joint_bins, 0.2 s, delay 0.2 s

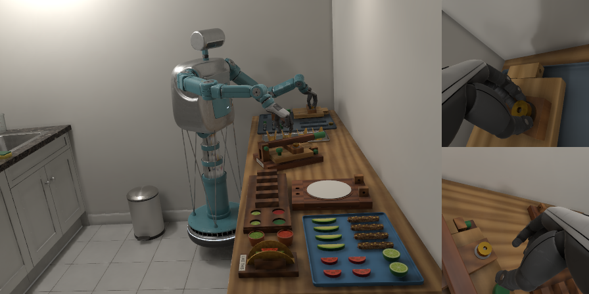R joints 89 35 -82 41 -102 52 -155, 703 -375 186, 4 16 -99, 97 -25 -1, 28, tips 14 17 124, 15 77 125, 6 43 74. L joints 40 24 -4 78 -11 -97 60, 546 475 86, -1 1 -100, -32 -95 0, 21, tips 16 -27 124, 24 -63 126, 6 -64 125. Torso joints 367. Base. Camera 1432 -2074 734, -52 80 -31, 85 51 -11

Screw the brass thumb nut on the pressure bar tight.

128 128 128 128 128 128 128 75 128 128 128 128 128 128 128 128 128 116 148 135 130 190 160 55 15 128 128 128 128 128 128 128 128 128 128 128 128 128
